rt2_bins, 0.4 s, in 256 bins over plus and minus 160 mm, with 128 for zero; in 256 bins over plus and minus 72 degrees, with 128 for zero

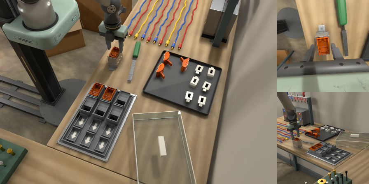R 428 -19 86, 1 0 -100, 100 0 1, 46. Base. Camera 774 -690 814, -19 54 -82, 94 35 2

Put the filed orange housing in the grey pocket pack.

0 128 128 117 128 128 128 148 128 128 128
